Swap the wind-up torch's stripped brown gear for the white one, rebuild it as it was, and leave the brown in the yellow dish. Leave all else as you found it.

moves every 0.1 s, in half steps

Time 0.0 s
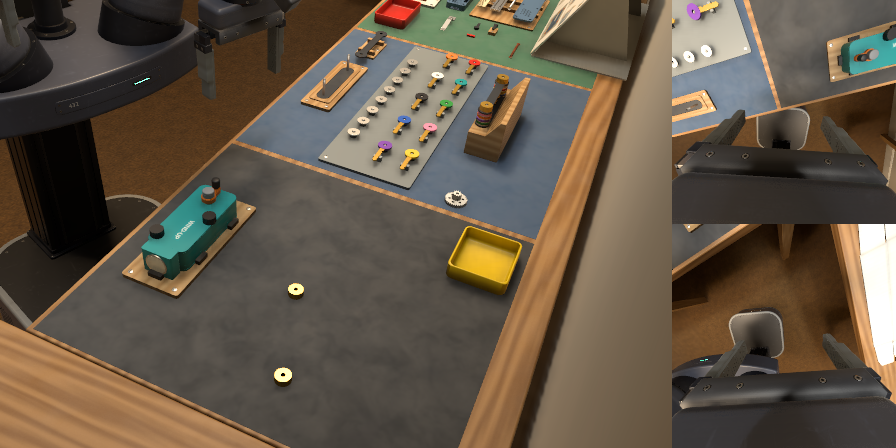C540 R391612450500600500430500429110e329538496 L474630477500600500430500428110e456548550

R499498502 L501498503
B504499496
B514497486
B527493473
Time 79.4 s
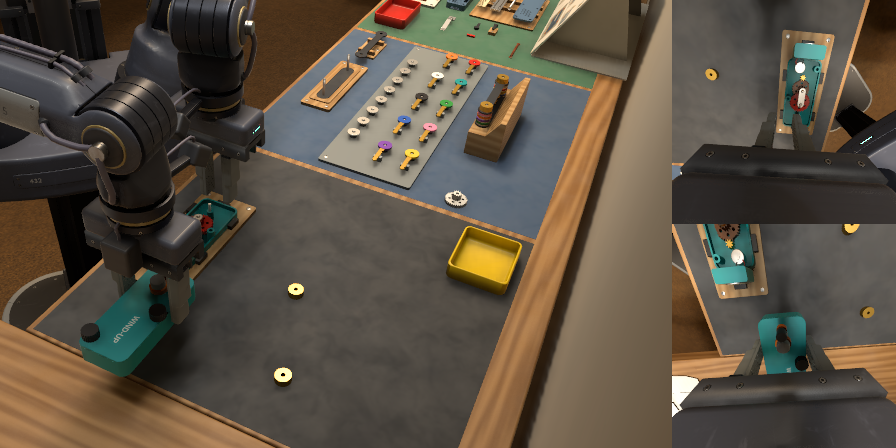C540 R460646379500600500591501459058e386580405 L469643426500600500409500542023e480542491

L448508489
L473504495
hold
hold
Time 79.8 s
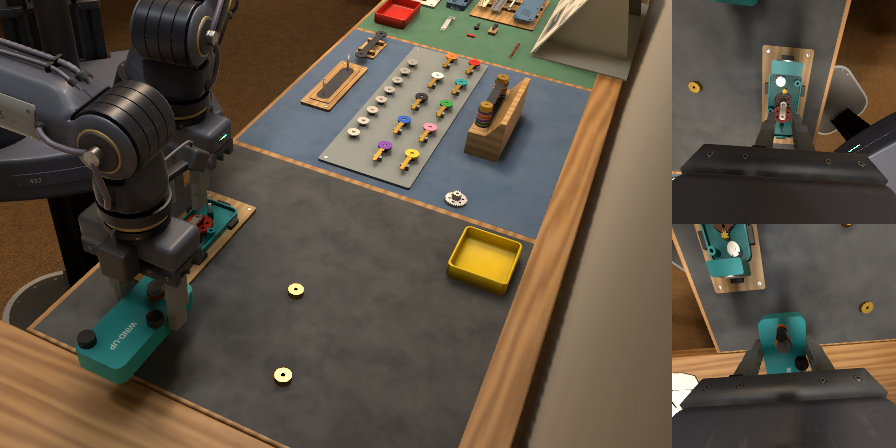C540 R460646378500600500591500459058e387580405 L462644424500600500409500542023e478542488

hold
hold
hold
R500498503 L501498501
hold
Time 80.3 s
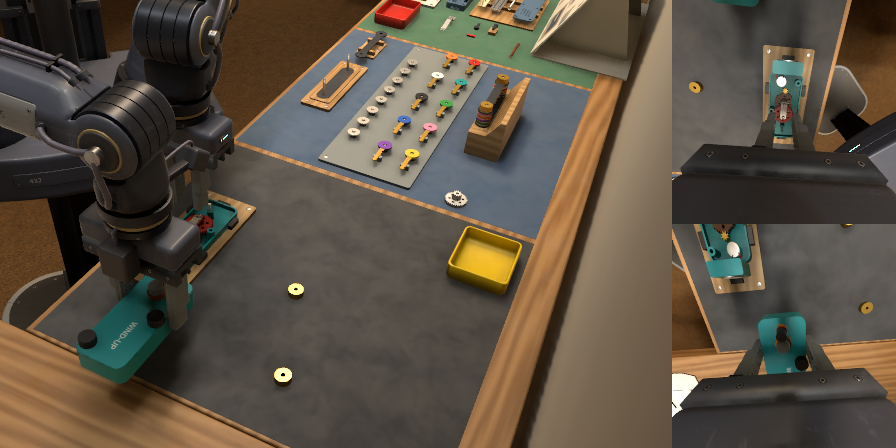C540 R460646378500600500591500459058e387580405 L463644424500600500409500542023e478542488

hold
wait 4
L499516501
L499532504
L499536504
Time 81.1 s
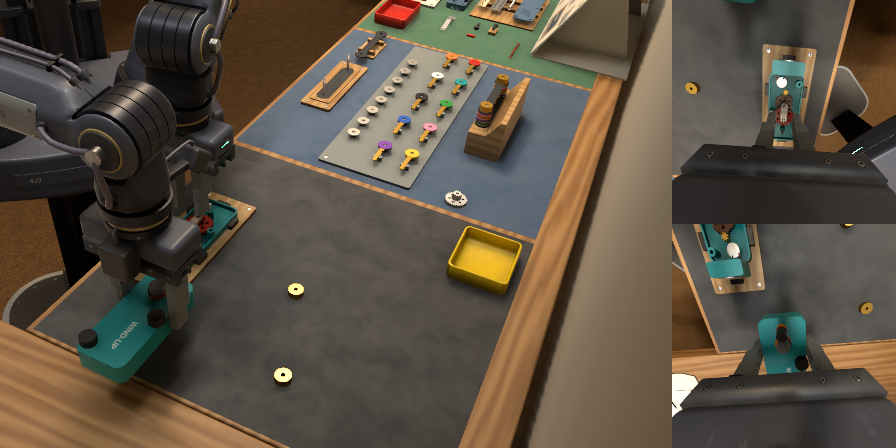C540 R460646378500600500591500459058e387580405 L463647424500600500409500542023e478543486

L499526504
L499522501
L499518501
L499510501
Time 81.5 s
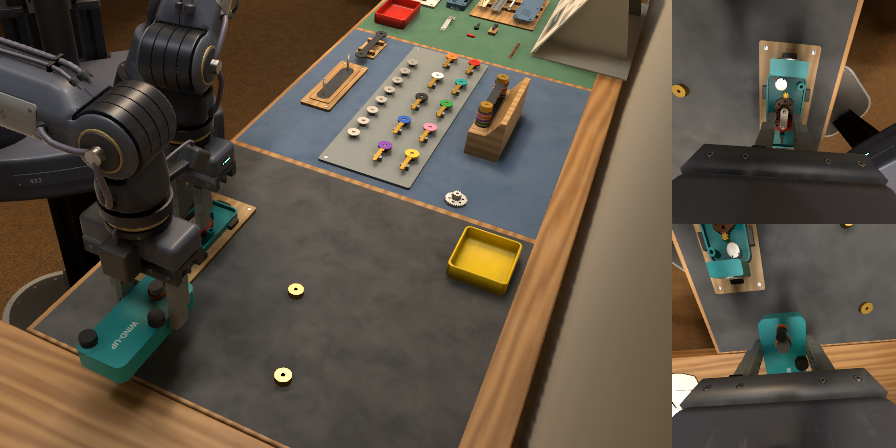C540 R460646378500600500591500459058e387580405 L463653424500600500409500542023e478544483

hold
hold
L499498501500498500485
hold
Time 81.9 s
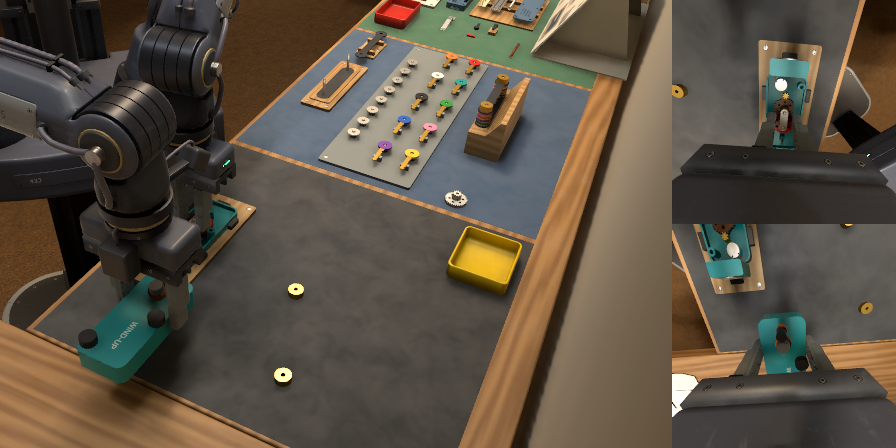C540 R460646378500600500591500459058e387580405 L463653424500600500409500541023e478545483

hold
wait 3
L499498501500500500497
hold
hold
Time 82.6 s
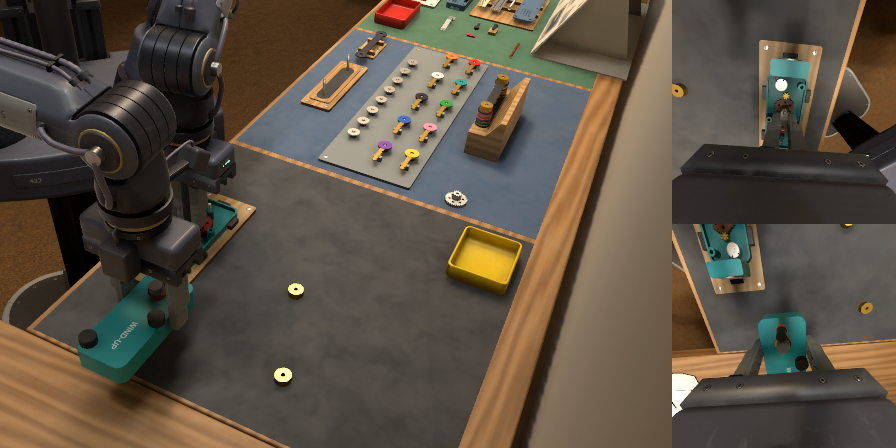C540 R460646378500600500591500459058e387580405 L463653424500600500409500541010e478545483

L504478499
L514458495
L544464479
L573488466
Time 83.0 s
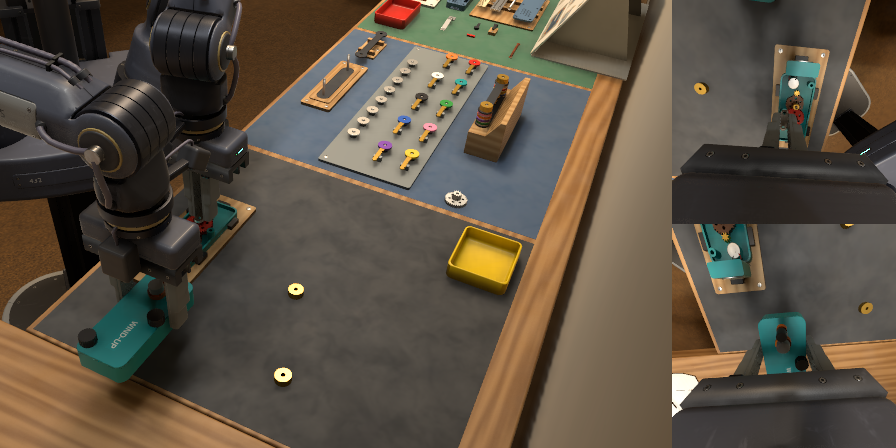C540 R460646378500600500591500459058e387580405 L469647421500600500409500541010e479544485

L583514462
L574530464
L544544479
L514550495
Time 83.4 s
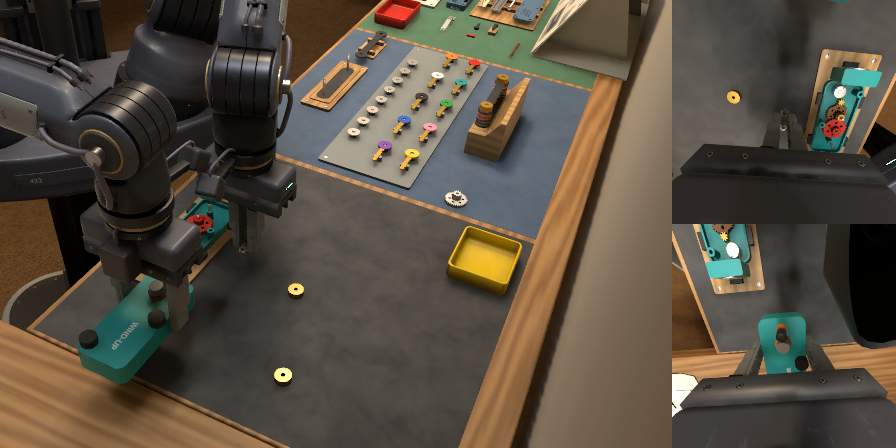C540 R460646378500600500591500459058e387580405 L482654415500600501409499541010e485549479

L500544503
L497532503
L499516501
L499506501499502499513
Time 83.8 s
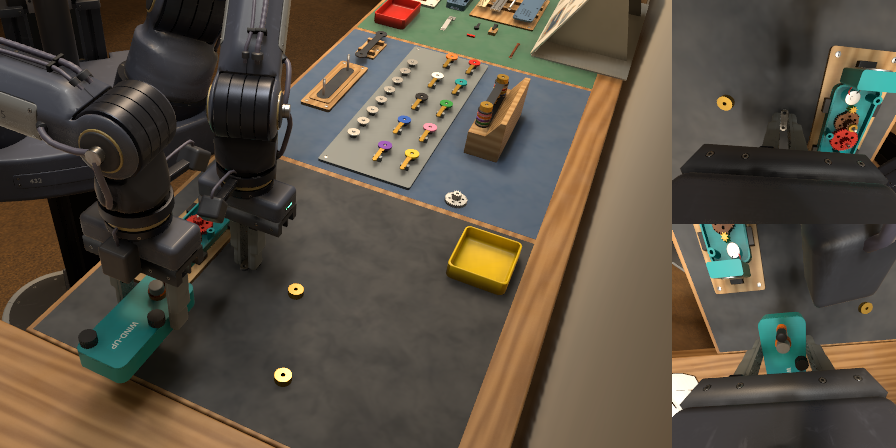C540 R460646378500600500591500459058e387580405 L482660415500600500409500541010e485552476

hold
L499498501500500500500
hold
hold
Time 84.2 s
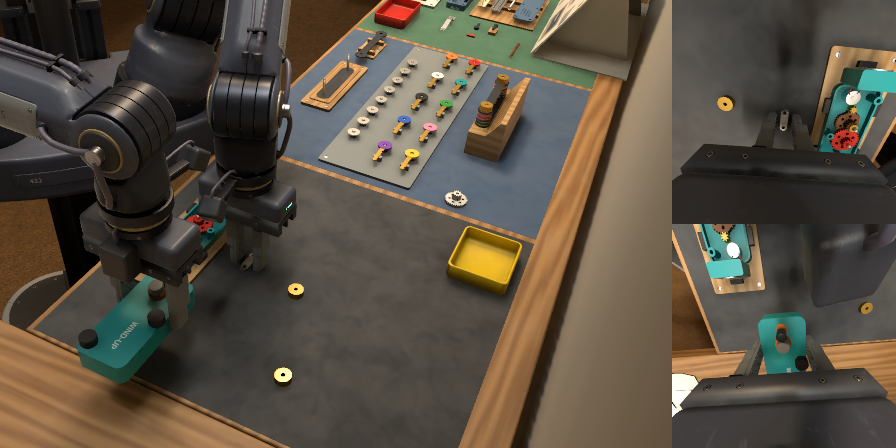C540 R460646378500600500591500459058e387580405 L482661415500600500409500541023e485552476

hold
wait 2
L499468501
L493438504
L469430511
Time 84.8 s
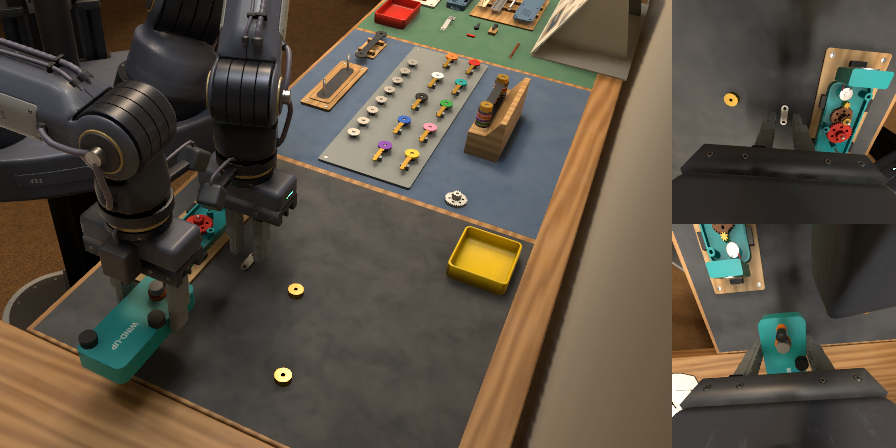C540 R460646378500600500591500459058e387580405 L482656415500600500409500541023e485549479

L442446520
L420468527
L413490531
L432514524
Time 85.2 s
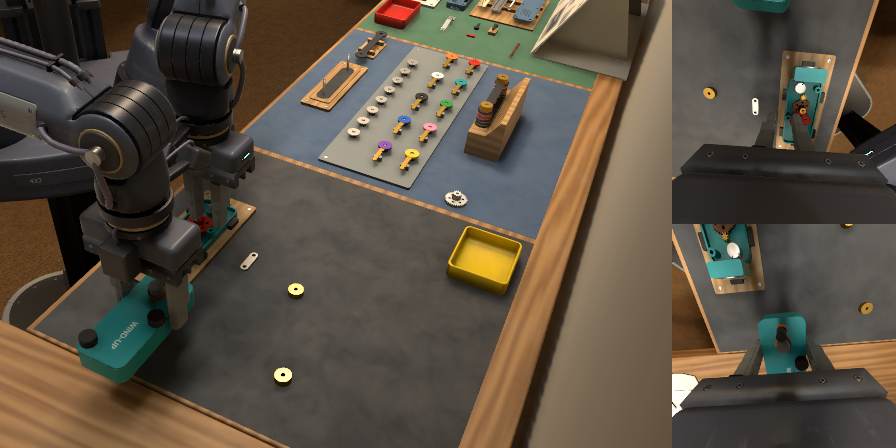C540 R460646378500600500591500459058e387580405 L467647420500600500409500541023e479544484

L460530516
L484534507
L494528503
L499516501
